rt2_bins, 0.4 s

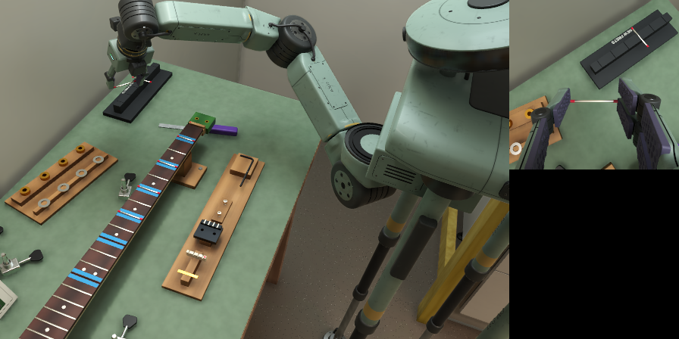R 835 -5 1077, 41 -26 -87, -53 -85 0, 57. Base. Camera 235 775 1750, 21 -67 -71, -92 -38 9

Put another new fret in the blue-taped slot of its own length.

0 87 204 129 129 128 231 137 128 128 128
